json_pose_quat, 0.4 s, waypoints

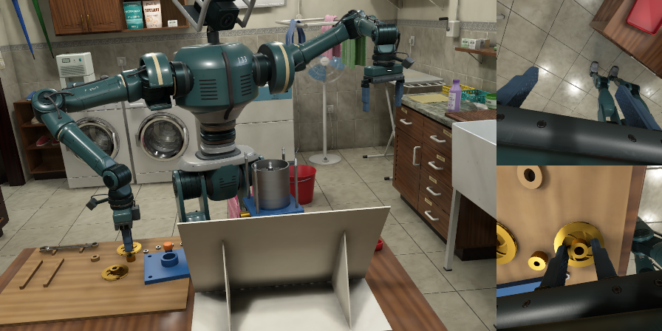R 282 -396 848, 0 0 -100, -98 18 0, 33. L 395 406 1168, 0 0 -100, 0 -100 0, 110. Base. Camera 1488 -484 1463, -88 35 -33, 39 92 -6
{"right": {"position": [0.282, -0.396, 0.848], "rotation": [0.002, -0.641, 0.768, -0.001], "gripper": 0.033}, "left": {"position": [0.395, 0.406, 1.168], "rotation": [0.000, 1.000, 0.000, 0.000], "gripper": 0.110}, "base": [0.000, 0.000, 0.000]}

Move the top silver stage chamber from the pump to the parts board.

{"right": {"position": [0.282, -0.396, 0.862], "rotation": [0.002, -0.641, 0.767, -0.002]}, "left": {"position": [0.395, 0.405, 1.168]}}
